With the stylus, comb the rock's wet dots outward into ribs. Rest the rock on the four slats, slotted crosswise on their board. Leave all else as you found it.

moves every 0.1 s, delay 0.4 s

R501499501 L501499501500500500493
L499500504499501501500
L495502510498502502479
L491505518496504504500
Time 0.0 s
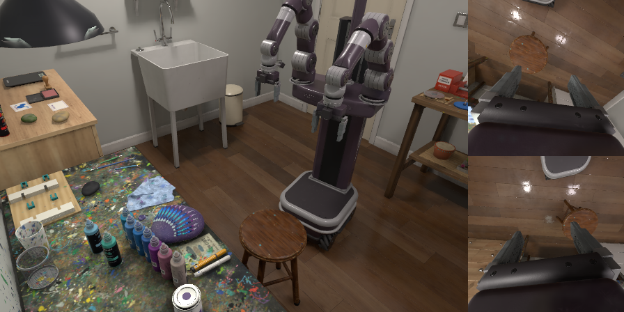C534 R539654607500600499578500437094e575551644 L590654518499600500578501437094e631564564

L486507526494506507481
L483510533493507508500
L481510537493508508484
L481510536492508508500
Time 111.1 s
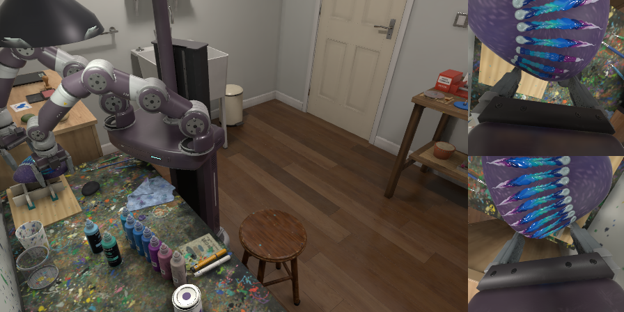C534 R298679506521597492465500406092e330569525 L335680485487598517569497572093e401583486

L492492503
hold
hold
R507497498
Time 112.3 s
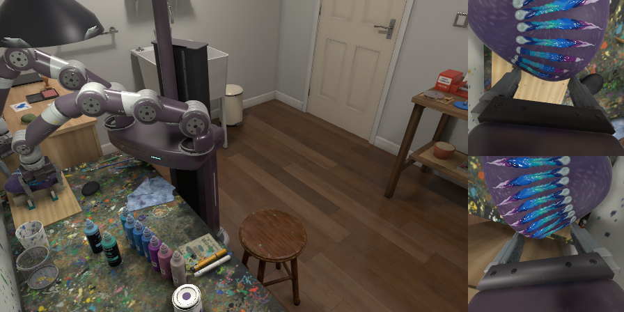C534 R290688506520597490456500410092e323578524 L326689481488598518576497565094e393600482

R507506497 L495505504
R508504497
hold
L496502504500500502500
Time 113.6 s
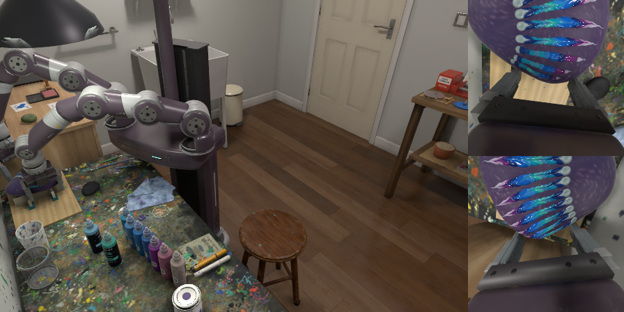C534 R290692506521597490456501410091e320582523 L325693481485597519576499565093e393603482

R512461505 L513460502
R523460508 L523459503
R531462510 L532462504
R533466511 L535466505
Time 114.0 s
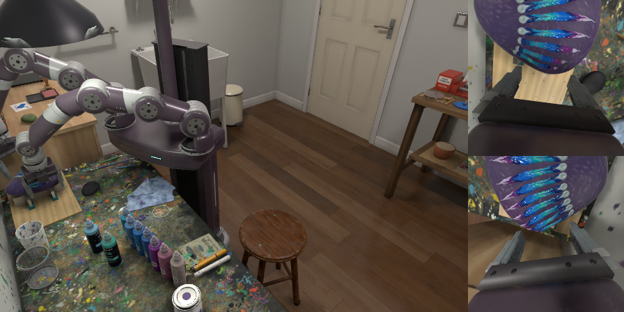C534 R288688507522597489455500411090e321580525 L327688479484597519576500565092e395597481

R528475510 L530475504
R519483507 L520483503
R510491503 L510492502
L504497501
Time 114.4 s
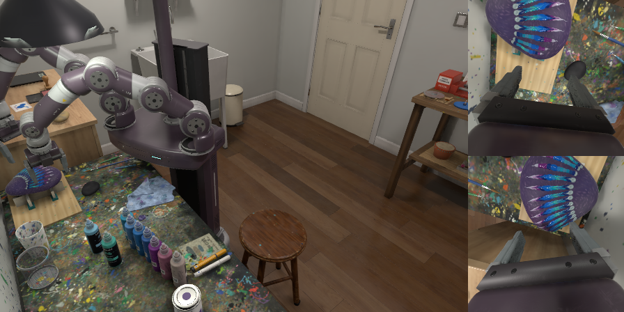C534 R298670511521597489455499411090e332567528 L338670481483597518576501565092e403581483

hold
hold
hold
hold
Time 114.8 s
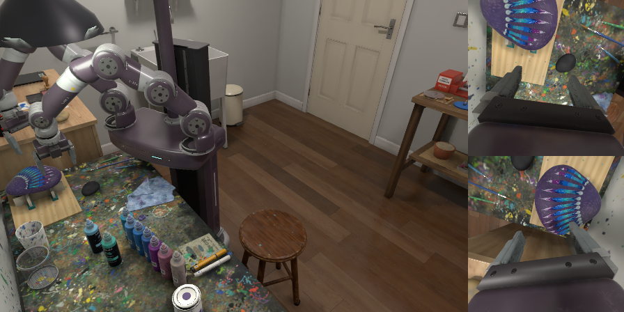C534 R304664513521597489455500411090e340560531 L345665482484597518576500565092e411572484

R502499501 L502499500
R503499500 L503499499
R503498500
hold
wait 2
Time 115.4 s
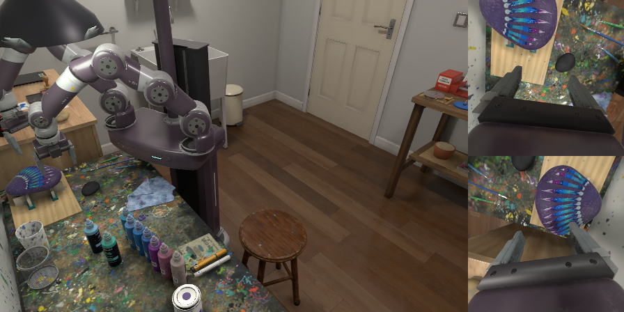C534 R304665513522597489455500411090e340560531 L345664482484597519576500565092e411572484

hold
hold
hold
hold
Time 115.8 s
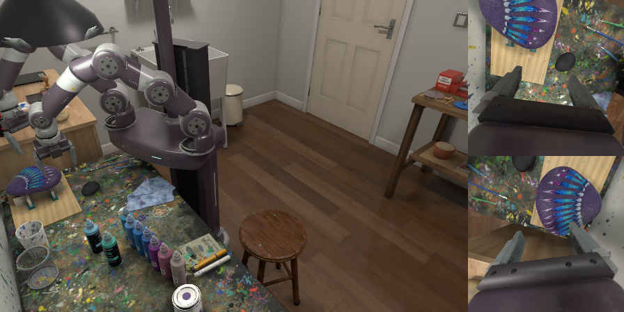C534 R305664513522597489455500411090e340560531 L345664481484597519576500565092e411571484

hold
hold
hold
hold
